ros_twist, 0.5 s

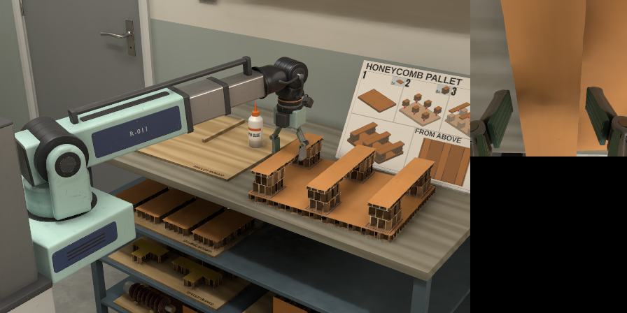R 661 -192 88, 0 0 -100, 8 -100 0, 70. Camera -731 -1151 843, 70 58 -41, 63 -78 -2

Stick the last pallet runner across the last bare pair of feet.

twist: {linear: {x: -0.055, y: 0.092, z: 0.142}, angular: {x: 0.00, y: 0.00, z: 0.00}}
gripper: {position: 0.070}
